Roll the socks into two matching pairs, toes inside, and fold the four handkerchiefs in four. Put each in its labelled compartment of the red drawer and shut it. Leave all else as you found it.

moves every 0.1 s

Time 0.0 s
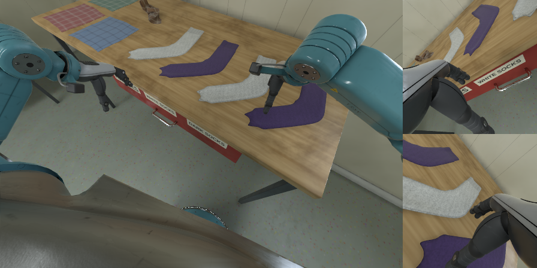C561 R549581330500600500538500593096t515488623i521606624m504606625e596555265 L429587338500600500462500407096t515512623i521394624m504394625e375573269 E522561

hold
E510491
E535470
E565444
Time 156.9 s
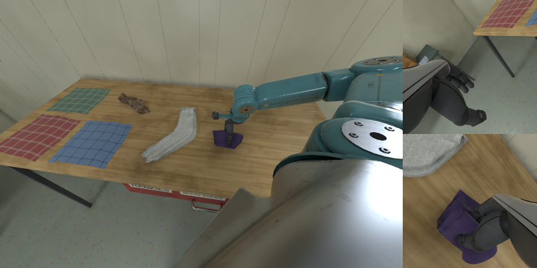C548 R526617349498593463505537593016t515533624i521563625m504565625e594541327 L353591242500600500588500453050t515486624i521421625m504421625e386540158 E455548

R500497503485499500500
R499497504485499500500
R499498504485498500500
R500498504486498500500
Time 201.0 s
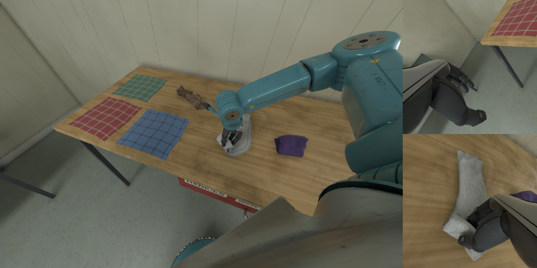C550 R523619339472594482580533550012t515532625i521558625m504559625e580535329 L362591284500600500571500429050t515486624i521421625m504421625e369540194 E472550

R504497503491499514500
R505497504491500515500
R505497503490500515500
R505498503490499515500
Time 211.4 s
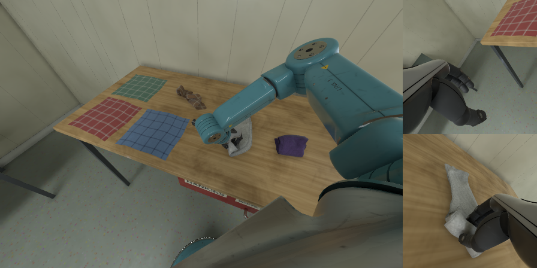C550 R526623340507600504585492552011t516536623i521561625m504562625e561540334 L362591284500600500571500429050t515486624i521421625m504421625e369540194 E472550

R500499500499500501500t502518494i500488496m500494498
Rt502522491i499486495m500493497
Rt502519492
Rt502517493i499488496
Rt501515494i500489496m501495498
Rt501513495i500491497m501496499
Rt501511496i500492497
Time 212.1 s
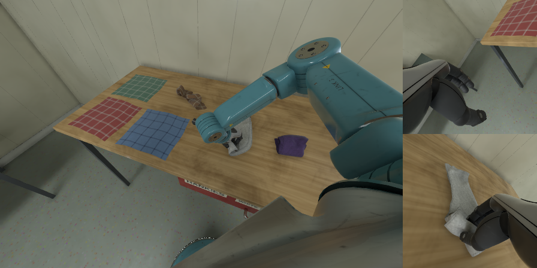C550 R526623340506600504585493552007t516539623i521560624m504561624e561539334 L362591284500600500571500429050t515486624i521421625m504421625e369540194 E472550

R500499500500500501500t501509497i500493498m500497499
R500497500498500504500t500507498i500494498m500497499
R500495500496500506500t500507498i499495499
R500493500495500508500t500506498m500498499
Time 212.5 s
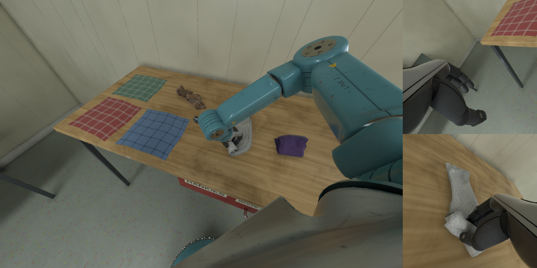C550 R526622339501600501585499552008t516537623i521560625m504561625e565538333 L362591284500600500571500429050t515486624i521421625m504421625e369540194 E472550

R500493500494500509500t500506498i499496499
R500493500494500510500t500505499m500498500
R500493499494499510500t500504499i500497499
R500493500493500511500t500504499m500499500
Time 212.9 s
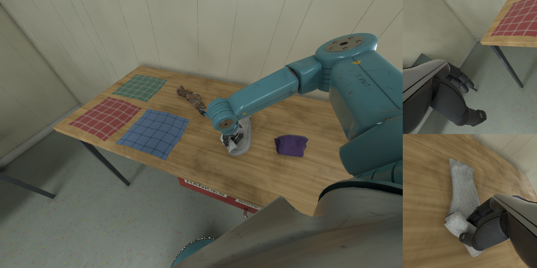C550 R525619339487599492584515552009t515536624i521560625m504561625e575536331 L362591284500600500571500429050t515486624i521421625m504421625e369540194 E472550

R500493501493500511500t500503500i500498500
R501493501493500511500t500502500i500499500
R502494501492499512500t500502500
R502494502492499513500
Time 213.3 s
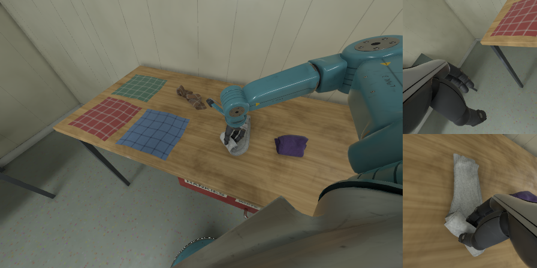C550 R525616339471594482580535550010t515535625i521560625m504561625e586536326 L362591284500600500571500429050t515486624i521421625m504421625e369540194 E472550

R503495502492499513500t500502499m500499500
R503495501492499512500
R503496501491499512500t500502499
R503496502491499513500i500499500
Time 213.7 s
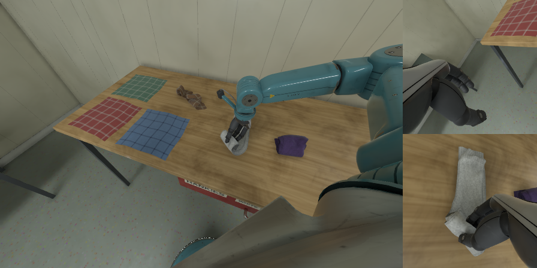C550 R526613339455584470571554545011t515535624i521560625m504561625e595537320 L362591284500600500571500429050t515486624i521421625m504421625e369540194 E472550

R503497502492499513500t500502500
R503498502492500513500
R503499502492499513500
R503500502492499513500
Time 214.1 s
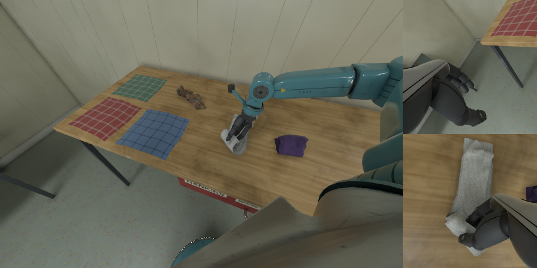C550 R526612339440569460558572538011t515534625i521560625m504561625e602538315 L362591284500600500571500429050t515486624i521421625m504421625e369540194 E472550

R504501503492499512500
R504503503491498512500
R505504504492497511500
R506505505492497511500
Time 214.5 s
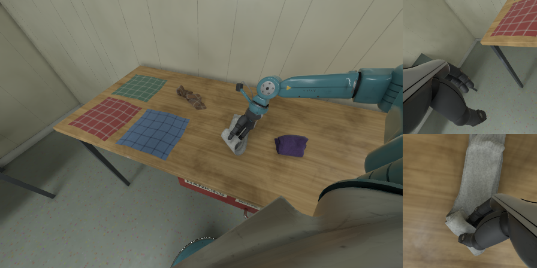C550 R528612340431552451543585530011t515535625i521560625m504561625e604540313 L362591284500600500571500429050t515486624i521421625m504421625e369540194 E472550

R507505505493498511500
R507505506493498510500
R508506506493498509500
R509507507494497508500
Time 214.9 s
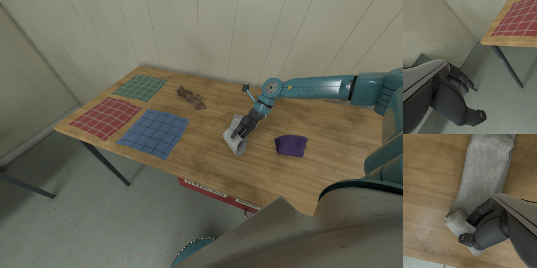C550 R530614342426536444529593521011t515535625i521560625m504561625e603542313 L362591284500600500571500429050t515486624i521421625m504421625e369540194 E472550

R511509508495496507500e492503507
R514511510495495506500
R514511510496495504500
R508507506
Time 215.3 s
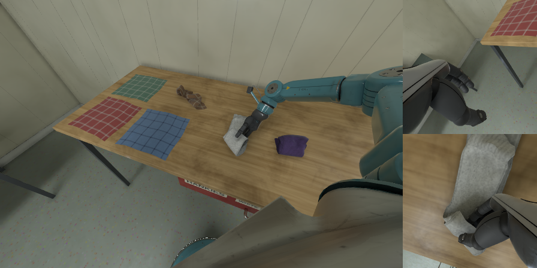C550 R536617346427525437519597516011t515535625i521560625m504560625e599545317 L362590284500600500571500429050t515486624i521421625m504421625e369539194 E472550

hold
R501501499500499500500
hold
R501501500500500500500
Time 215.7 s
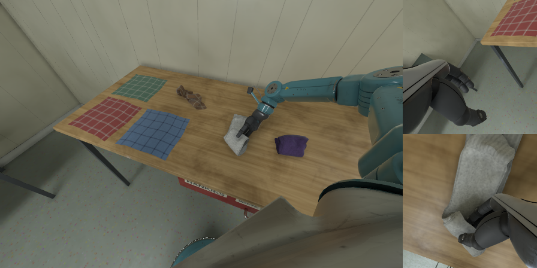C550 R537618346428524435518597516010t515534625i521560625m504559625e598545317 L362590284500600500571500429050t515486624i521421625m504421625e369539194 E472550

hold
R500500500
R501498501502500498500t500500499i501500500m500501500
R503496503504500496500t500499499i500501500m500502500
R504496503505500494500t500494499i500506500m500506500
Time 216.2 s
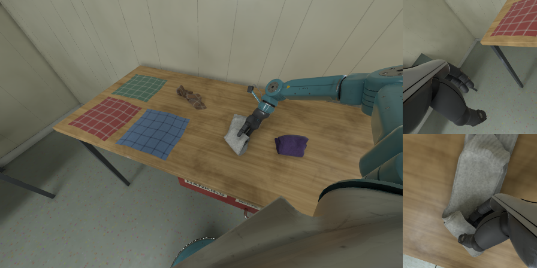C550 R538617347429530437522595520013t515533624i521561626m504561625e599544317 L362590284500600500571500429050t515486624i521421625m504421625e369539194 E472550

R503496503506500493500t500497500i500502500m500502500
R502497503507500493500t500493500i500505500m500505500
R502498502507500493500t500497500i500502500m500503500
R502499502507500492500t500496500i500504500m500504500
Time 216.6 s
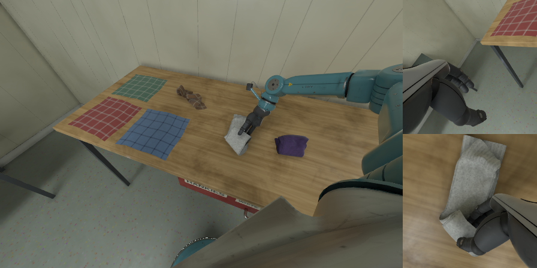C550 R539616348433544440532590529024t515527624i521566626m504566625e601542315 L362590284500600500571500429050t515486624i521421625m504421625e369540194 E472550

R502499502508500491500i500502500
R502498503508500491500t500498500i500502500m500502500
R502498502508500491500t500498500i500502500m500502500
R502499502508500491500
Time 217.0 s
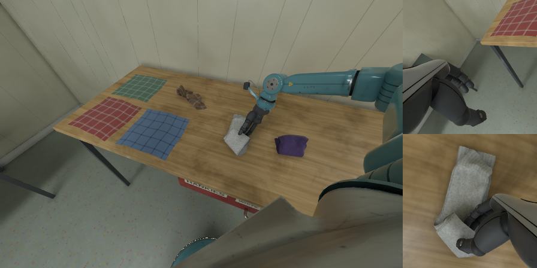C550 R540616349440559446544581539029t515525624i521569626m504569625e603540314 L362590284500600500571500429050t515486624i521421625m504421625e369539194 E472550

R502499501509500491500t500498500i500502500m500502500
R502499501509500490500
R502499501509500490500t500498500i500502500m500502500
R501499501508500490500
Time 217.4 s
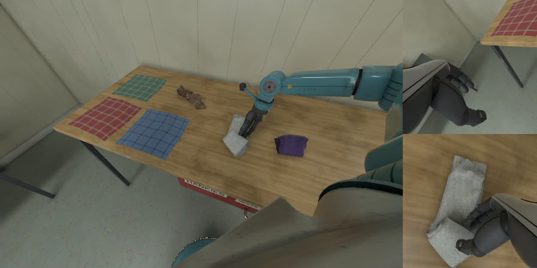C550 R541616350449574455555568549033t515523624i521571626m504571625e604539313 L362590284500600500571500429050t515486624i521421625m504421625e369539194 E472550

R502500501508500490500t500498500
R501500502509500490500i500501500m500501500
R501500501509500490500e496494504
R501501501509500490500
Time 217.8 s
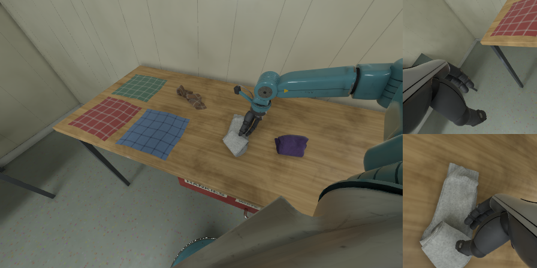C550 R542617351461585466564552557035t515522624i521572626m504572625e602538314 L362590284500600500571500429050t515486624i521421625m504421625e369539194 E472550

R501501501509500490500t500499500i500501500m500501500
R501502501508500491500
R501502501508500491500t500499500i500501500m500501500
R500501500508500491500
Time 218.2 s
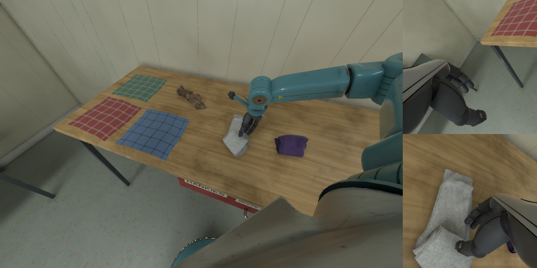C550 R543618352474594477570535562037t515521624i521573626m504573625e600537316 L362590284500600500571500429050t515486624i521421625m504421625e369539194 E472550

R500501500508500491500t500499500i500501500
R500501500507500491500
R499499499507500492500t500497500i500502500m500502500
R499493499506500494500t500494500i500505500m500506500
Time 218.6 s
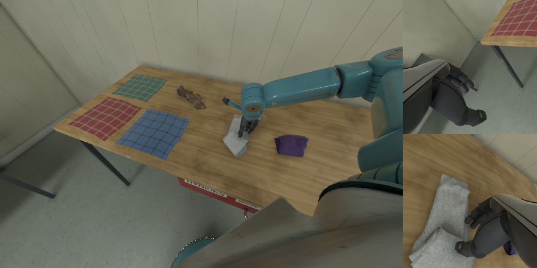C550 R544618352485598487573519565040t515519624i521575626m504574625e596537320 L362590284500600500571500429050t515486624i521421625m504421625e369539194 E472550

R500486499505500495500t500497500i500502500m500503500
R499479499504500495500t500494500i500506500m500506500
R499476499503500496500t501494500i500506500m500506500
R499484500i500506500
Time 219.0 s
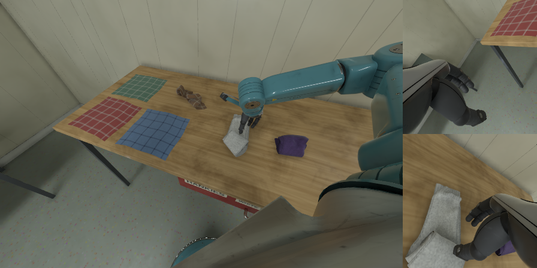C550 R544609352491599493574511566054t515512624i521581626m504582625e595535320 L362590284500600500571500429050t515486624i521421625m504421625e369539194 E472550

R500494500
Rt500498500
hold
R499500499500500499500t500498500i500501500m500501500
R493501494501500498500
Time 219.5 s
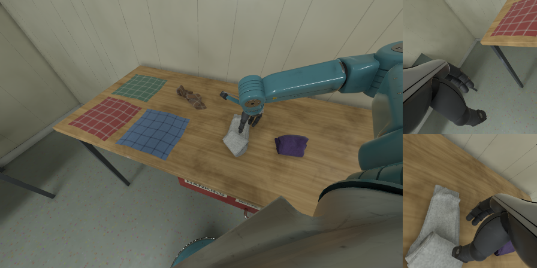C550 R544608352492599493574511566059t515510624i521584626m504584625e595534320 L362590284500600500571500429050t515486624i521421625m504421625e369540194 E472550

R487502489502500498500t500498500i500502500m500502500
R484502485503500497500t500498500i500502500m500502500
R482503484503500497500t500498500i500502500m500503500
R482504484503501496500t500497500i500503500m500503500e472498515
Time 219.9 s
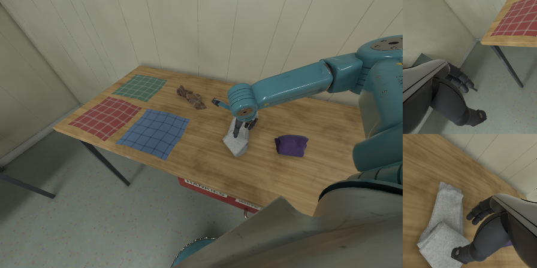C550 R537609347496600497575505566063t515508624i521586626m504586625e588535325 L362590284500600500571500429050t515486624i521421625m504421625e369539194 E472550

R484504485503501496500
R487505489504501495500t500496500i500504500m500503500
R490506491504501495500t500498500i500502500
R494507494504500495500t500497500i500503500m500503500
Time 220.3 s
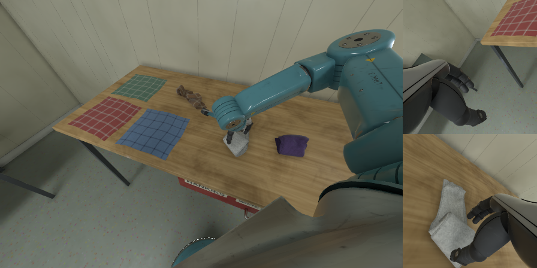C550 R532611342503600503576496565070t515504624i521589626m504589625e576535330 L363590284500600500571500429050t515486624i521421625m504421625e369539194 E472550

R497509497504500495500
R498510499505500494500t500498500m500502500
R499511499505500494500t500498500i500502500m500502500
R498511499505500494500
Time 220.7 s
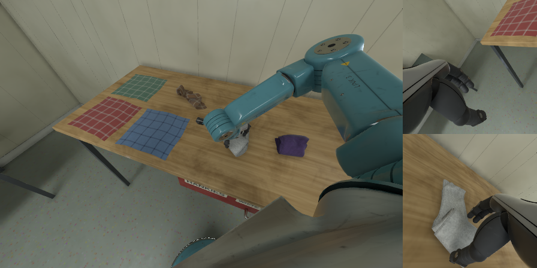C550 R531615341511599509575486565074t515502624i521591626m504592625e568538332 L363590284500600500571500429050t515486624i521421625m504421625e369539193 E472550

R499511499504500495500t500501500i500499500m500499500
R500510500501500499500
R501510501498500503500t500503500i500499499m500497500
R502509501497500504500t500503500i499500500m500499500
